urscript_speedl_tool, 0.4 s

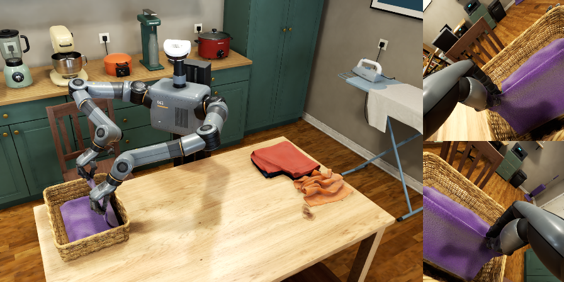R -524 991 1265, -1 100 -1, -88 -1 -47, 0, tips 15 34 124, 24 50 125, 6 51 126, -13 47 121. L -412 994 1067, -1 100 -2, 88 2 47, 0, tips 16 -38 124, 24 -53 126, 6 -52 125, -13 -48 121. Base. Camera 1915, 2 53 85, 100 -3 0

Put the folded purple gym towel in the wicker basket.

speedl(in_tool([-0.002, 0.086, 0.038, -0.15, -0.01, 0.00]), a=5) # right
rq_move(255) # right
set_thumb([0.000, 0.000, 0.000]) # right
set_index([0.000, 0.000, 0.000]) # right
set_middle([0.000, 0.000, 0.000]) # right
set_ring([0.000, 0.000, 0.000]) # right
speedl(in_tool([0.002, -0.084, 0.039, 0.14, 0.01, 0.00]), a=5) # left
rq_move(255) # left
set_thumb([0.000, 0.000, 0.000]) # left
set_index([0.000, 0.000, 0.000]) # left
set_middle([0.000, 0.000, 0.000]) # left
set_ring([0.000, 0.000, 0.000]) # left
set_base([0.000, 0.000, 0.000])
